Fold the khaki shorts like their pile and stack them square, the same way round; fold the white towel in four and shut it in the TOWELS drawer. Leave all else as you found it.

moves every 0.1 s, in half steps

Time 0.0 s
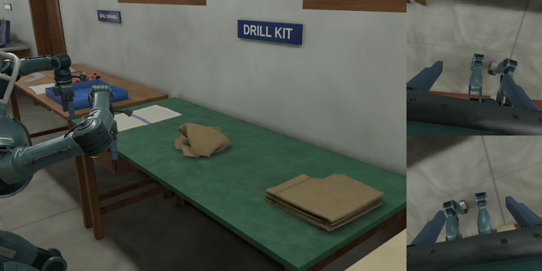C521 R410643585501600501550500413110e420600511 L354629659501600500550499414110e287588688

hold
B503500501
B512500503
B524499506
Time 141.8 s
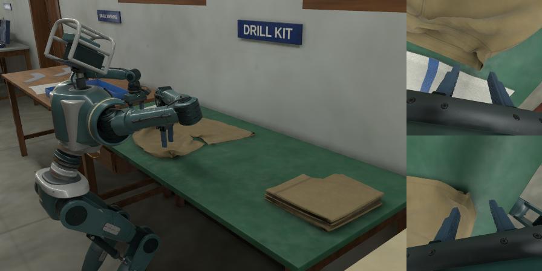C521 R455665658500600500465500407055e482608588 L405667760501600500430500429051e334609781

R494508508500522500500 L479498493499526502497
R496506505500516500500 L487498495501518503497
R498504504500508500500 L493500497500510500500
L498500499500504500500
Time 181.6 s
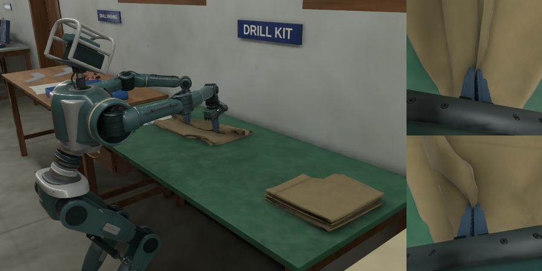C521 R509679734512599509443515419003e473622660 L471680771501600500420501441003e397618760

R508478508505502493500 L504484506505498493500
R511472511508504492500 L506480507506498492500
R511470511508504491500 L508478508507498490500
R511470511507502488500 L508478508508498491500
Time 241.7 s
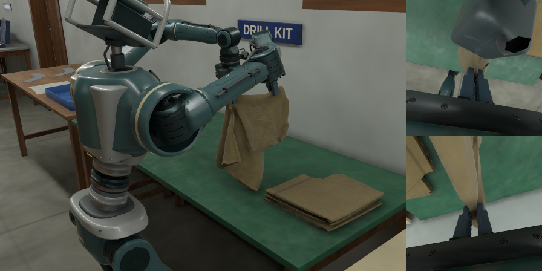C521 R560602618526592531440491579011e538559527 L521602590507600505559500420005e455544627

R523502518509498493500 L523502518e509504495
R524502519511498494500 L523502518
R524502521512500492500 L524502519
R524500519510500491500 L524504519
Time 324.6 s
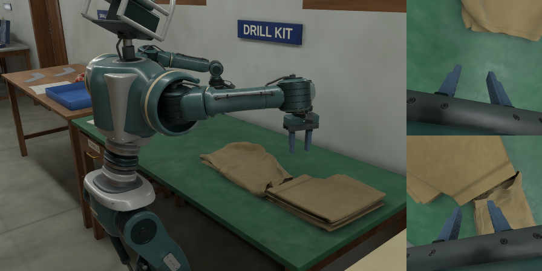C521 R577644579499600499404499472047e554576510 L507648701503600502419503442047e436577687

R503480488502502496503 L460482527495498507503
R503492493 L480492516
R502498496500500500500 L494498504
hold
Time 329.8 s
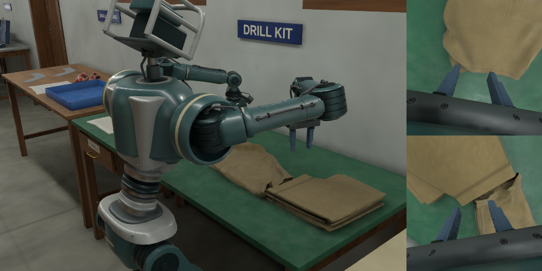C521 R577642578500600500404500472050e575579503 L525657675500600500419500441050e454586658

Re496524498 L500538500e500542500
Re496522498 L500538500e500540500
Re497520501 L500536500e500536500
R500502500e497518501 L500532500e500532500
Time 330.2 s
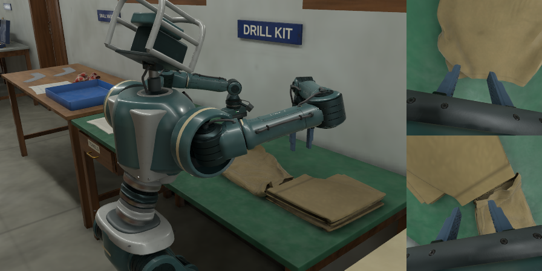C521 R577641578500600500404500472050e574584503 L525666675500600500419500441050e454595658

Re497516501 L500526500e500526500
Re497512501 L500520500e500520500
L500512500e500512500
L500506500
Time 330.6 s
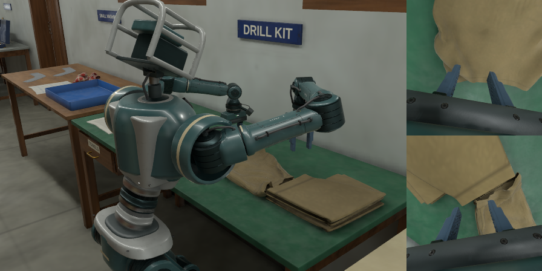C521 R577642578500600500404500472050e574587503 L525669675500600500419500441050e454599658

hold
L500502500
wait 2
L513502501501500498497
L525502502501500498495
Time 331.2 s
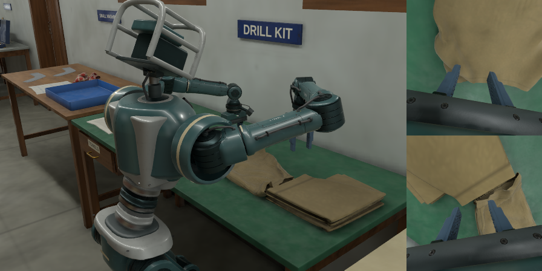C521 R577642578500600500404500472050e574587503 L526670675501600500419501441048e455600658

L540504502503500497500
L551504502504500495500
L557506505505500493500
L557508505505500493495
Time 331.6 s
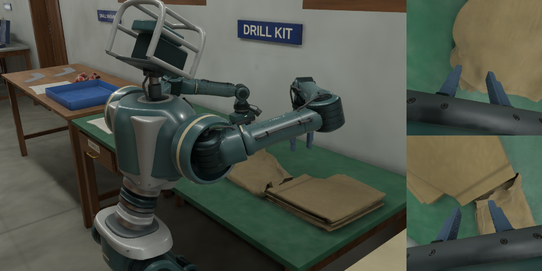C521 R577642578500600500404500472050e574587503 L535670676503600503419504441045e464602655

L553510503502500494500
L549514503502500496500
L538528503
L525542502
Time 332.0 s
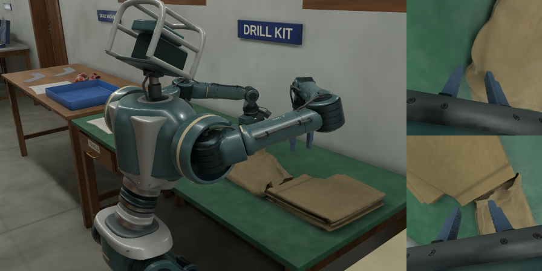C521 R577642578500600500404500472050e574587503 L546673677506600504419508441040e474606649

L512540503501500498500
L504530502
L500516500
hold
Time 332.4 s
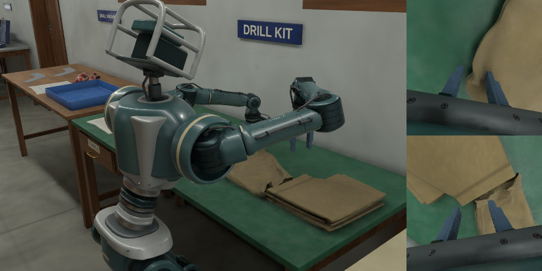C521 R577642578500600500404500472050e574587503 L548681677507600505419508441040e477610648

hold
hold
hold
L498500499500500500494
L496500498500500500487
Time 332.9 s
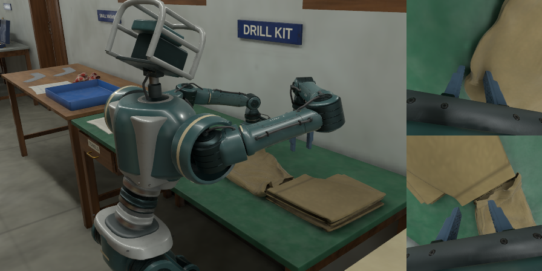C521 R577642578500600500404500472050e574587503 L548681677507600505419509441031e476610648

hold
L498500499500500500493
L496500498
L496500498500500500490
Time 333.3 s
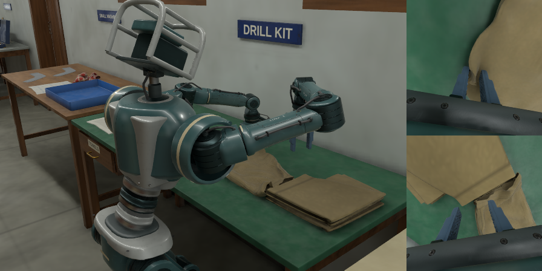C521 R577642578500600500404500472050e574587503 L547681677507600505419508441016e475610649

L498500499500500500490
L499502497500500500496e500490500
L497502497e495492502
L497500497500500500495
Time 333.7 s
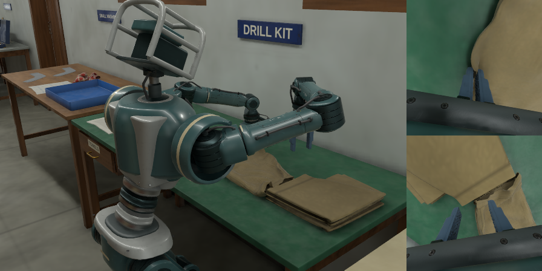C521 R577642578500600500404500472050e574586503 L547681676507600505419509441006e475609649

hold
L498500499
hold
L498500499
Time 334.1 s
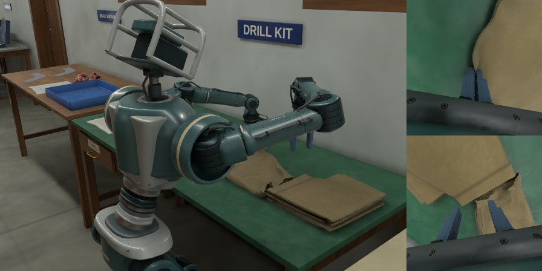C521 R577642578500600500404500472050e574587503 L546681676507600505419509441003e474609649

hold
hold
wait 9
L499496497506498502500
L499488497508498506500
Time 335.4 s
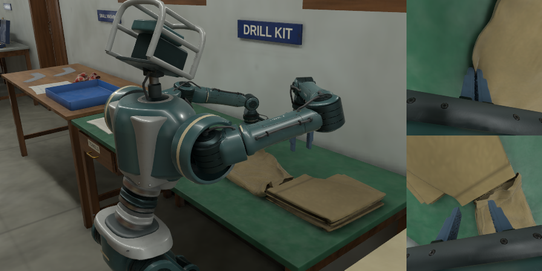C521 R577642578500600500404500472050e574587503 L546681676506600506420509441003e474608649

L498480495511500509500
L498474495515500511500
L498472495519500512500
L498472495519500512500
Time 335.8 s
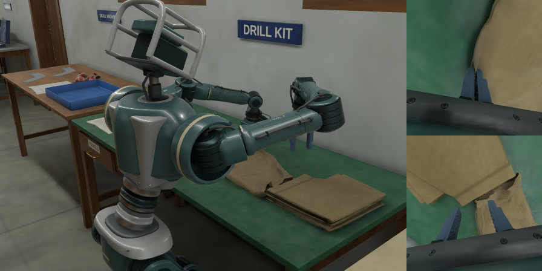C521 R577642578500600500404500472050e574587503 L546676675499599517419509442003e476604648

L496474494517500512500
L496476494516500513500
L498482495516500513500
L500484496519500512500
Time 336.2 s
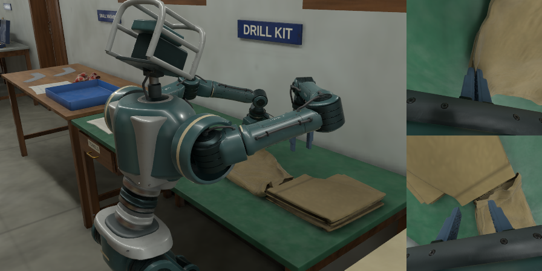C521 R577642578500600500404500472050e574587503 L545671673489595529418508443003e480601645

L498484495519500512500
L498482495517500512500e524484480
L497484497517500512500
L498484495517500512500
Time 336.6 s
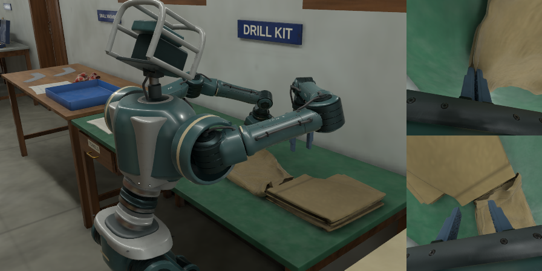C521 R577642578500600500404500472050e574587503 L545667672481589542418509444003e484598641

L498488495513500510500
L499490497509500508500
L500494500505500504500
hold
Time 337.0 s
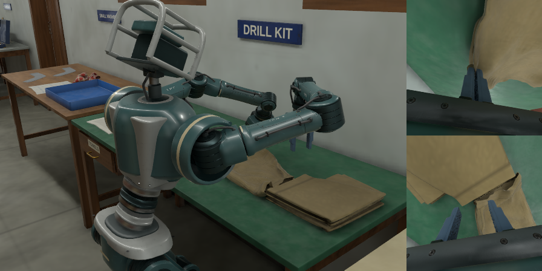C521 R577642578500600500404500472050e574587503 L544665672476584548417508445003e487597638

hold
hold
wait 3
L494492498503502497500
L490484493504504495500
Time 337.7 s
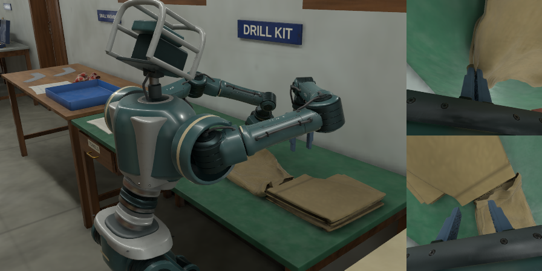C521 R577642578500600500404500472050e574587503 L544664672477584549417509445003e486596639

L482476490506506492500
L478474486507508490500
L474478480507508490500
L473486476508508491500
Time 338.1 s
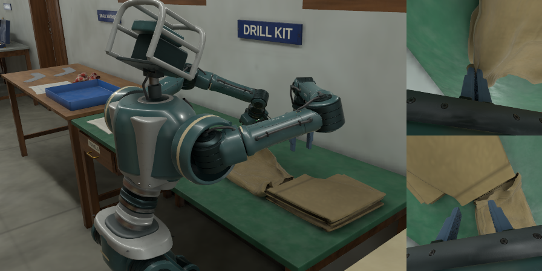C521 R577642578500600500404500472050e574587503 L539659668486583554415518451003e478589645

L476492479508508492500
L482494486505506493500
L491496492
hold
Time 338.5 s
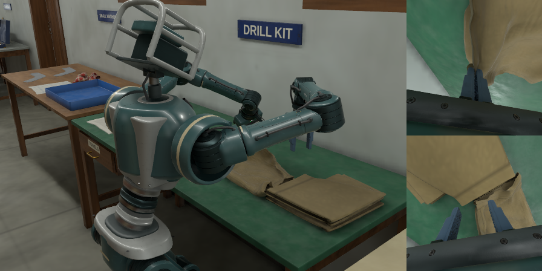C521 R577642578500600500404500472050e574587503 L536658665493581558414524455003e472586647

hold
hold
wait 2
L498510495496498498500
L496518490492498499500e499502502
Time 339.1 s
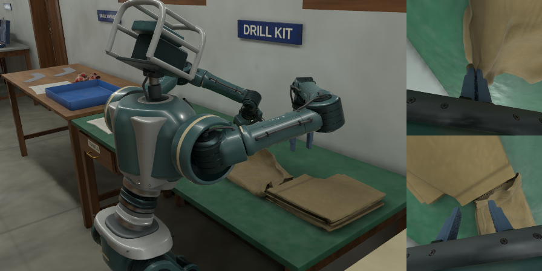C521 R577642578500600500404500472050e574587503 L536658664492582557414523455003e472586648

L494528482488498497500
L493534475484498497500
L490536472481496498500
L489534474483496499500
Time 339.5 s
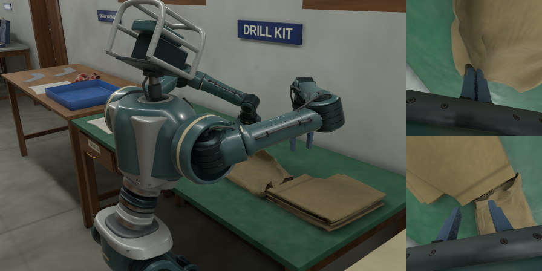C521 R577642578500600500404500472050e574587503 L534665659492588547415519450003e471589649

L492528477487496499500
L494520482490498498500
L498510490
hold
